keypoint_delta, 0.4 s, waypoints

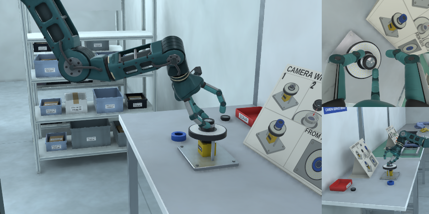R 149 349 1061, 62 79 -3, 34 -31 -89, 59, tips 0 -38 152, 32 19 152, -33 19 152. Base. Camera 481, 0 29 96, 100 0 0

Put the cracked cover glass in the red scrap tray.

R501499500504496485492506515t500510500i492495500m509495500
